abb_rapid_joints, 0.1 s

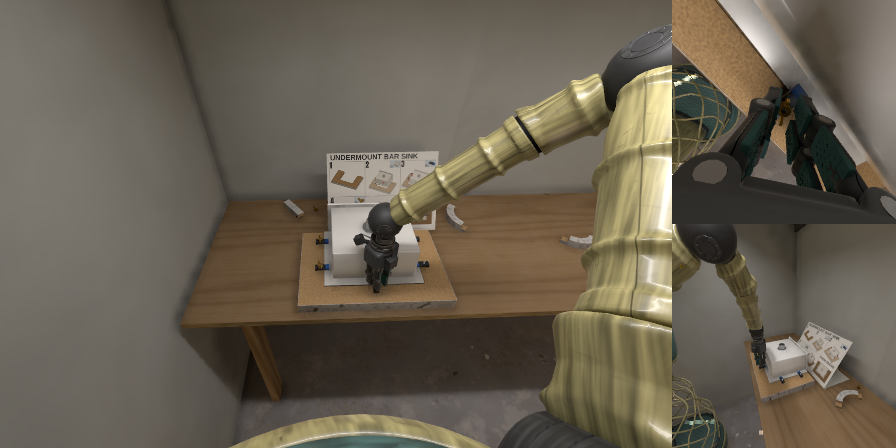R joints 128 45 21 122 -85 -43 -139, 592 -315 926, 0 0 -100, 31 -95 0, 17. Torso joints 752. Base. Head -19 41. Camera 130 -28 1608, 71 -24 -66, -32 -95 0
MoveAbsJ [127.8,44.6,20.6,122.2,-85.4,-43.4,-139.0], vmax, fine, tool0;
g_MoveTo 17.0;
Set_torso [751.9];
Set_base [0.0,0.0,0.0];
Set_head [-18.9,41.2];

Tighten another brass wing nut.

MoveAbsJ [127.5,44.5,20.5,122.2,-85.9,-43.0,-138.4], vmax, fine, tool0;
g_MoveTo 17.5;
